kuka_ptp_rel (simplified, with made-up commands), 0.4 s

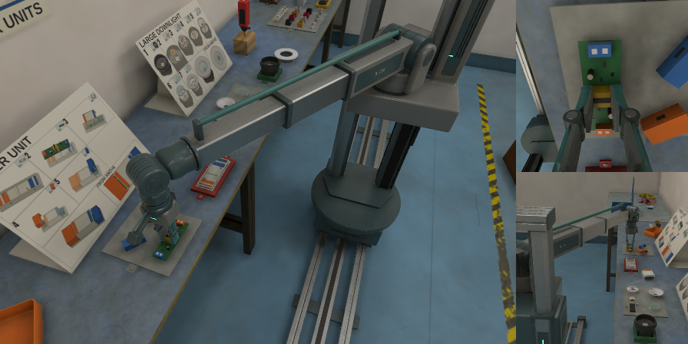R joints 31 90 201 237 0 -90 -30, 822 -458 36, 0 0 -100, -1 -100 0, 18. Torso joints 531. Base. Camera 1201 -77 780, -65 -24 -72, -34 94 0

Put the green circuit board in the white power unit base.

PTP_REL {A1 0.01, A2 0.38, A3 0.0, A4 0.0, A5 0.00, A6 -0.37, A7 0.00}
GRIP(12.5)
